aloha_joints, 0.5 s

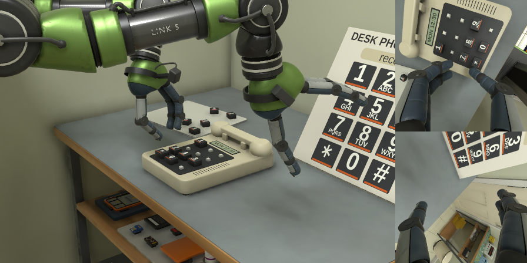R joints 10 -6 104 0 -91 0, 534 -300 1012, 72 -12 -68, 67 -12 73, 126, tips 0 -75 146, 12 74 147, -12 74 147. L joints -22 -6 95 27 -101 46, 392 47 928, 26 -7 -96, -88 -43 -20, 30, tips 0 23 146, 12 -23 147, -12 -24 147. Torso joints 838. Base. Camera 23 -1002 1339, 36 86 -35, 92 -40 -3
[-0.381, -0.107, 1.658, 0.470, -1.771, 0.795, 0.24, 0.000, 0.023, 0.146, 0.012, -0.023, 0.147, -0.012, -0.024, 0.147, 0.174, -0.103, 1.823, 0.005, -1.596, 0.000, 1.00, 0.000, -0.075, 0.146, 0.012, 0.074, 0.147, -0.012, 0.074, 0.147, 0.838, 0.000, 0.000, 0.000]

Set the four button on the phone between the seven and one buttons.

[0.025, -0.061, 1.549, 0.748, -1.374, 1.267, 0.23, 0.000, 0.023, 0.146, 0.012, -0.022, 0.147, -0.012, -0.023, 0.147, 0.173, -0.100, 1.819, 0.004, -1.596, 0.002, 1.00, 0.000, -0.075, 0.146, 0.012, 0.074, 0.147, -0.012, 0.074, 0.147, 0.838, 0.000, 0.000, 0.000]
